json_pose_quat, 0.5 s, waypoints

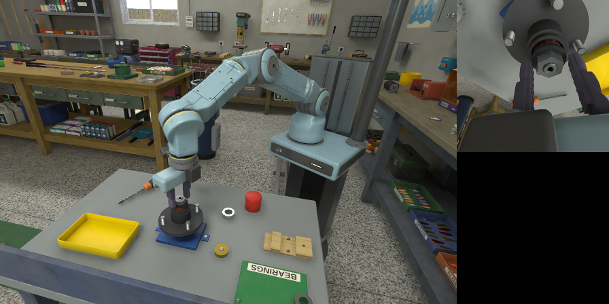R 748 45 123, 1 0 -100, 99 15 1, 37. Camera 1024 470 505, -63 -63 -46, -72 70 3
{"arm": {"position": [0.748, 0.045, 0.123], "rotation": [0.005, 0.653, 0.757, 0.005], "gripper": 0.037}}

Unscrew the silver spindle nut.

{"arm": {"position": [0.755, 0.063, 0.123], "rotation": [0.005, 0.945, 0.328, 0.007]}}
